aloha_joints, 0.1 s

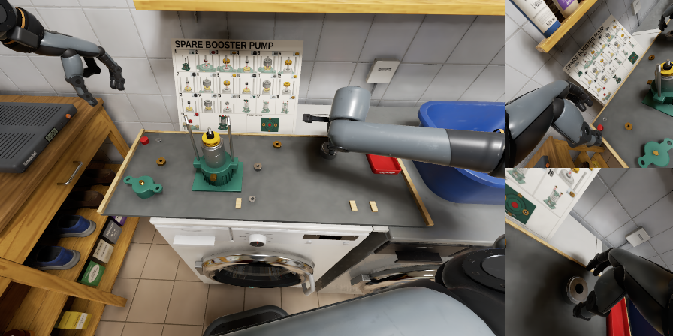R joints 39 85 -57 122 40 -75 84, 547 -363 71, -8 -13 -99, 87 -49 -1, 72, tips 16 2 124, 28 91 125, 6 91 125, -13 41 66. L joints 101 84 -89 106 107 -52 8, 618 217 276, -1 0 -100, -82 58 1, 52, tips 17 -12 124, 27 -81 125, 6 -81 125, -13 -40 66. Torso joints 647. Base. Head -12 52. Camera 124 -16 546, 61 -13 -78, -21 -98 0
[1.770, 1.464, -1.556, 1.858, 1.860, -0.905, 0.136, 0.54, 0.017, -0.012, 0.124, 0.027, -0.081, 0.125, 0.006, -0.081, 0.125, -0.013, -0.040, 0.066, 0.685, 1.485, -1.000, 2.124, 0.698, -1.316, 1.473, 0.75, 0.016, 0.002, 0.124, 0.028, 0.091, 0.125, 0.006, 0.091, 0.125, -0.013, 0.041, 0.066, 0.647, 0.000, 0.000, 0.000, -0.210, 0.900]

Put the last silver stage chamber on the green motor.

[1.770, 1.463, -1.556, 1.857, 1.860, -0.905, 0.136, 0.55, 0.017, -0.012, 0.124, 0.027, -0.080, 0.125, 0.006, -0.081, 0.125, -0.013, -0.040, 0.066, 0.673, 1.473, -1.008, 2.117, 0.670, -1.313, 1.493, 0.75, 0.017, 0.002, 0.124, 0.028, 0.091, 0.125, 0.006, 0.091, 0.125, -0.013, 0.041, 0.067, 0.647, 0.000, 0.000, 0.000, -0.211, 0.900]
